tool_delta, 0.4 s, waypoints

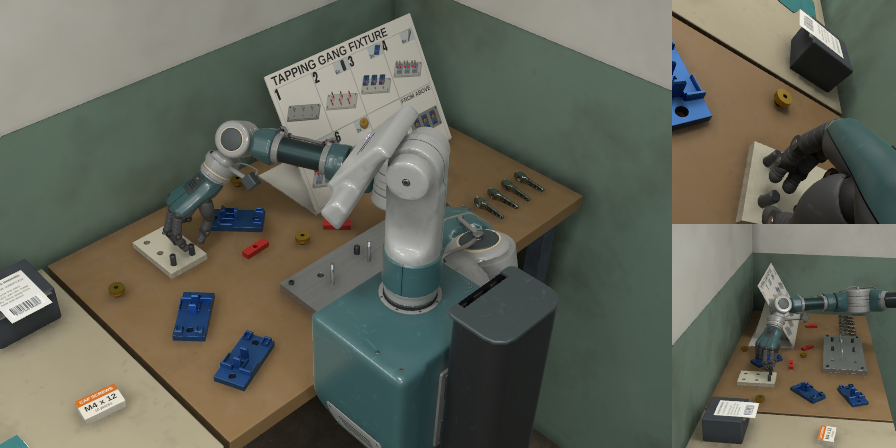R -281 1112 1346, -6 100 -2, -88 -7 -47, 19, tips 15 30 124, 24 64 125, 6 63 126, -10 40 66, -21 39 59. Base. Camera 1159, 0 62 78, 100 0 0

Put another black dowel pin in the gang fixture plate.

R500499508500500499487t500507500i500493500m500493500r500500500l500500500 B500500500
